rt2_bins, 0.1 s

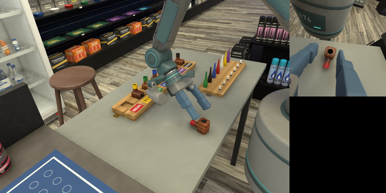R 312 175 78, -71 -5 -70, -8 100 1, 55. Base. Camera -75 642 559, 69 -47 -55, -60 -80 -8

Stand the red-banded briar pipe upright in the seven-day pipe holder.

0 128 128 120 128 128 128 100 128 128 128
